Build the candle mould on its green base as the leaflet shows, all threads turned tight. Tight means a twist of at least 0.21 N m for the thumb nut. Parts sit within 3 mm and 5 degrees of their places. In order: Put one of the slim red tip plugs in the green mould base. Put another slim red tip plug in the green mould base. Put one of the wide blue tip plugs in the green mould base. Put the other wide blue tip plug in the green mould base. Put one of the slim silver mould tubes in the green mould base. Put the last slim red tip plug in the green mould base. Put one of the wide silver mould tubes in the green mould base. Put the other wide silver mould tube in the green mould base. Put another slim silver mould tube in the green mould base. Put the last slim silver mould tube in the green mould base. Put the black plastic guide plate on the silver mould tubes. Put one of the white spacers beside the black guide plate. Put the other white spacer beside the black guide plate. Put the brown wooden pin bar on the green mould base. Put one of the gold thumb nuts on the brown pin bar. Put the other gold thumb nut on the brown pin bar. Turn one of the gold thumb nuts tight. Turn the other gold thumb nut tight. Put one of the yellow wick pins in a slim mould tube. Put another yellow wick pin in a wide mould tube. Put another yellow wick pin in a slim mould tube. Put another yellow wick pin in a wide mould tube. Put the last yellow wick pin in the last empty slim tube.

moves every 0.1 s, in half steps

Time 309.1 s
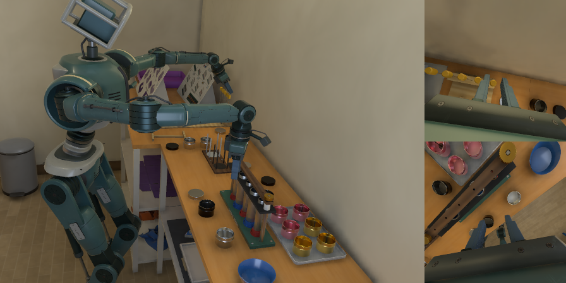C525 R537654527501600501480501402042e468598496 L543657764555582517529500404025e444611723

L496514501
L494528502498502501500
L496534501
L500532500
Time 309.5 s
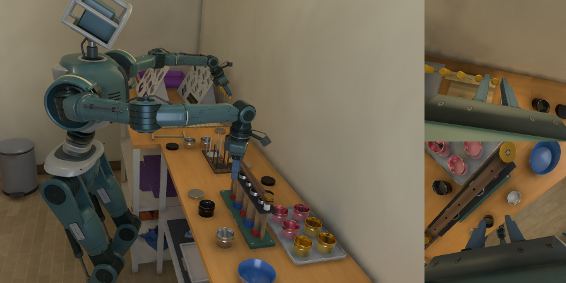C525 R537654527501600501480501402042e468598496 L542662764555582516529500404025e444613723

L500518500
hold
L500500500
L500500500500500500475
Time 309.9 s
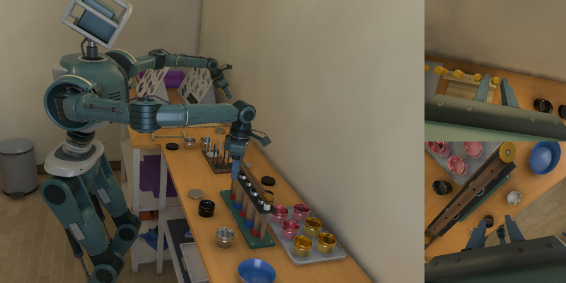C525 R537654527501600501480501402042e468598496 L542664764555582516529500404025e444613723

hold
hold
hold
L500494500
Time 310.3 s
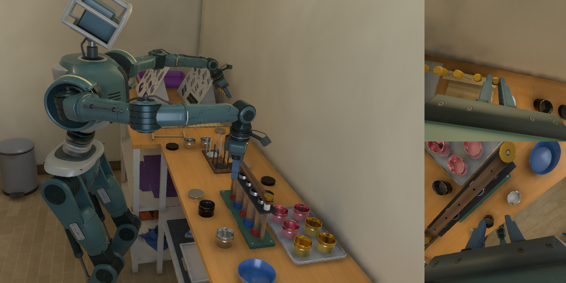C525 R538654527501600501480501402042e468598496 L542664764555582516529500404014e444613723

L500470500
L500440500
L500412500
L499398498
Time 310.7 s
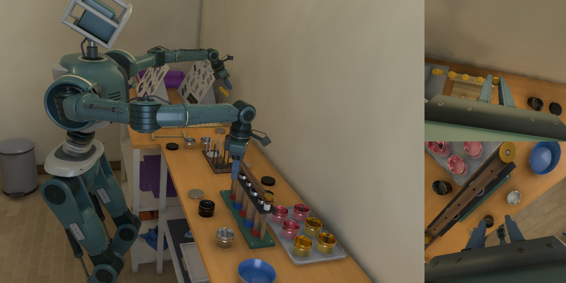C525 R538654527501600501480501402042e468598496 L542649764555582516528499404014e444611723

L499392496500504500500
L497392492500510500500
L496392487502514499500
L495400472502516499500e508462493
